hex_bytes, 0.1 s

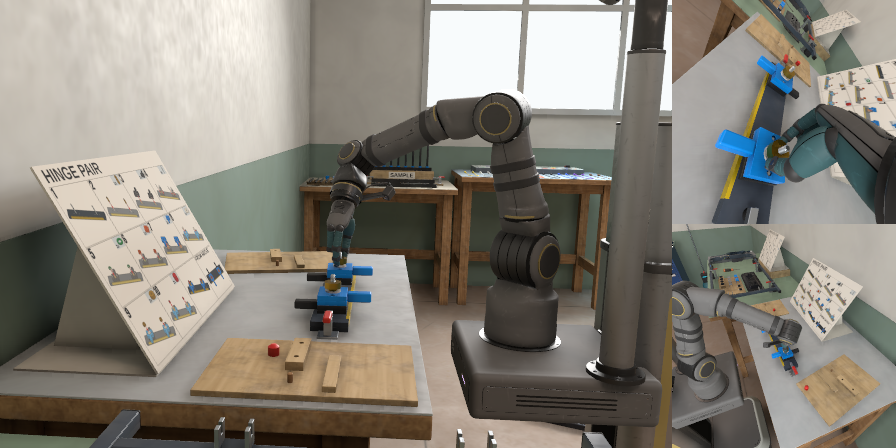R 13 267 1173, 0 100 0, -41 0 -91, 10, tips 13 23 104, 13 55 105, 6 37 55. Base. Camera 327, 0 17 99, 100 -2 0

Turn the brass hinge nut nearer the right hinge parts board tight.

8048038067FF80089BFFF800800800800800800800800800800800800
